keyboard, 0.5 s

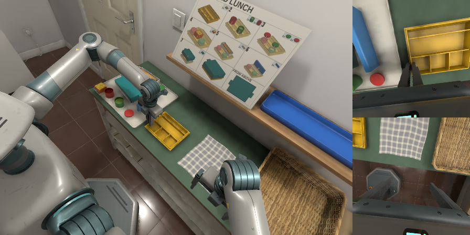R 186 636 128, 0 100 0, 72 0 -69, 128. L -54 797 546, 0 100 0, 73 0 -69, 8. Base. Camera 825, 9 80 60, 99 -11 0

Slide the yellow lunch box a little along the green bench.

L> a7 f5 s8 x2
